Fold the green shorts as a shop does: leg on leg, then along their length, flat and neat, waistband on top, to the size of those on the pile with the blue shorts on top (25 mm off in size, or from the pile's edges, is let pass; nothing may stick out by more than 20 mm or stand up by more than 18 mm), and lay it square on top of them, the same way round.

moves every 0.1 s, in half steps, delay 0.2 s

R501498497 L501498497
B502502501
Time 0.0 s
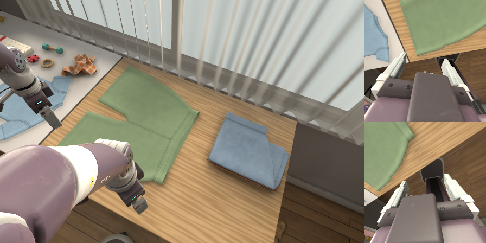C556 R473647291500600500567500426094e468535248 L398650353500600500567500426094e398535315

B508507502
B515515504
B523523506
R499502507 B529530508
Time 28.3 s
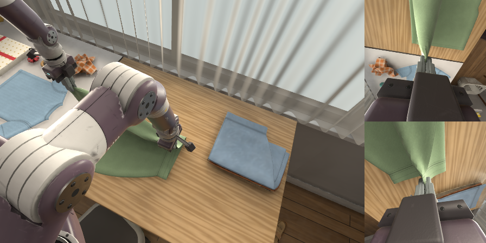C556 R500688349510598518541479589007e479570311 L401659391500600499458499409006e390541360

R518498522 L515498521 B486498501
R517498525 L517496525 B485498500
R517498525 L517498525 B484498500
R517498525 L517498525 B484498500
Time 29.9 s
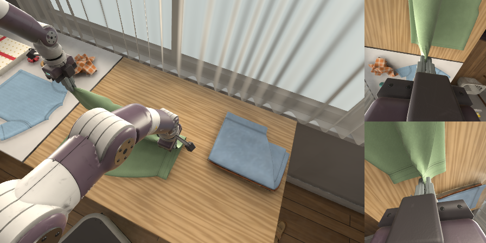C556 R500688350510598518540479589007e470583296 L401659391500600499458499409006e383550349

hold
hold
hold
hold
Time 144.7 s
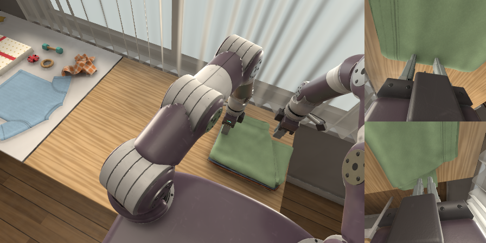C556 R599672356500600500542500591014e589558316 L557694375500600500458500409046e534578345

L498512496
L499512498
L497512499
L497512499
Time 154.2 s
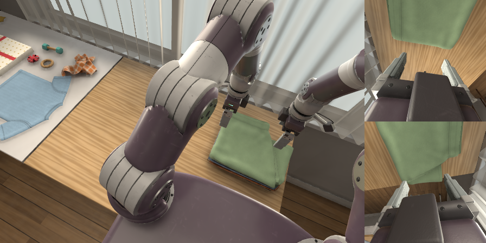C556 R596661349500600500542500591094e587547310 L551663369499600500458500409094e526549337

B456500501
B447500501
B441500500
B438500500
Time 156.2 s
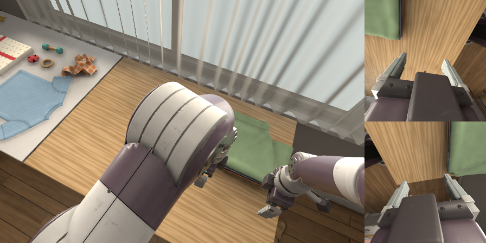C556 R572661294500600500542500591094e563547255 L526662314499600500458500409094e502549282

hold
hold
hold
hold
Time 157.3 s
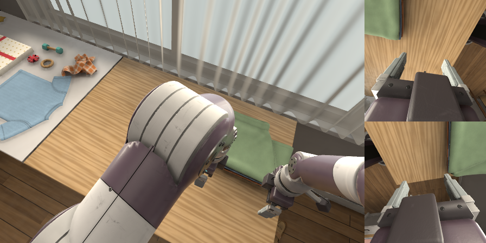C556 R572661294500600500542500591094e563547255 L526663315499600500458500409094e502549282

done
